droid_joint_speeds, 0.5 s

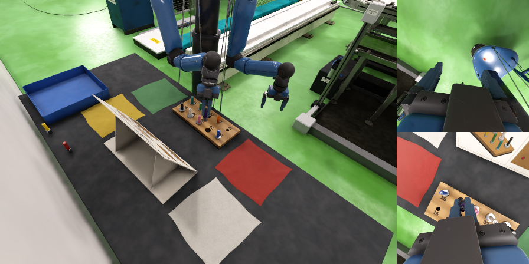R joints -46 19 101 -18 -99 36, 492 111 136, 45 2 -89, 6 -100 0, 13. L joints 53 -10 121 0 -111 -53, 251 441 31, 0 0 -100, 0 -100 0, 94. Torso joints 725. Base. Camera 1181 192 786, -65 -11 -75, -20 98 3

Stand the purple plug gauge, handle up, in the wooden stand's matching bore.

[-0.04, 0.02, -0.24, -0.01, 0.21, 0.10, 1.00, 0.00, 0.00, 0.00, 0.00, 0.00, 0.00, 0.00, 0.000, 0.000, 0.000, 0.000]
